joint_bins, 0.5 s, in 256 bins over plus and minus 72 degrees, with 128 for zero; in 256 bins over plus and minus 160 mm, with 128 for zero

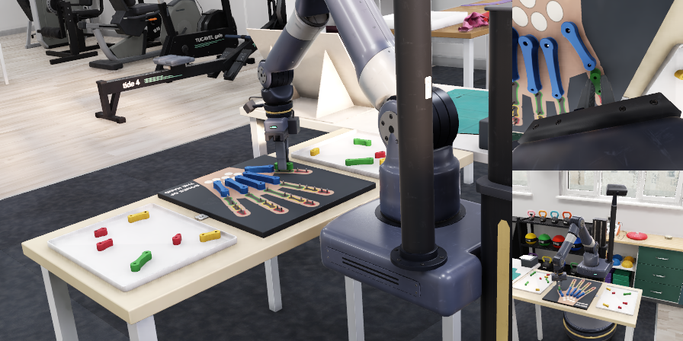R joints 9 47 83 0 50 -43, 536 -77 835, 0 0 -100, 55 -83 -1, 13. Torso joints 470. Base. Camera -728 968 1375, 75 -57 -32, -63 -77 -10

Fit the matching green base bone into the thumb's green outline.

128 129 128 128 127 128 0 128 128 128 128
